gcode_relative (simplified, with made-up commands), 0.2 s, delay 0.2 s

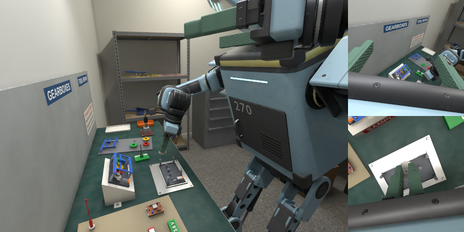R 412 -140 127, 33 -8 -94, -23 -97 0, 10. L 403 202 499, 56 -83 -7, -83 -55 -6, 110. Base. Camera 560 470 460, -30 -91 -30, -95 32 -2

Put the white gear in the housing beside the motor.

T1 G91 G1 X-5.5 Y13.4 Z-21.8 A0.0 B-0.1 C0.4 S7.9
